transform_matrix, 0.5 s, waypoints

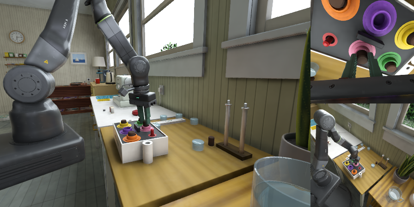R 406 -160 104, 13 2 -99, -16 99 0, 22. Base. Camera 13 -668 298, 65 73 -19, 74 -67 -1
matrix: -0.978 -0.159 0.134 0.406 -0.157 0.987 0.024 -0.160 -0.136 0.002 -0.991 0.104; gripper: 0.022
base: 0.000 0.000 0.000

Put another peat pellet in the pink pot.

matrix: -0.978 -0.159 0.135 0.405 -0.157 0.987 0.024 -0.161 -0.137 0.002 -0.991 0.097; gripper: 0.036
